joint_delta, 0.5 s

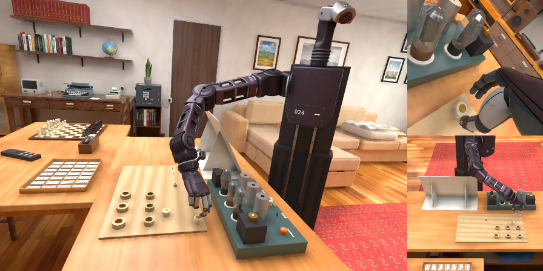R joints 73 47 -104 67 128 -40 -69, 555 -234 858, 0 0 -100, 44 90 0, 37, tips 12 14 104, 20 64 105, 5 65 105, -8 34 55, -18 33 50. Torso joints 724. Base. Camera 1074 27 1259, -85 -44 -28, -48 88 8

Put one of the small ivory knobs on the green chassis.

R464480519463508505469501t500500500i500500500m500500500r500500500l501500500 B500500500
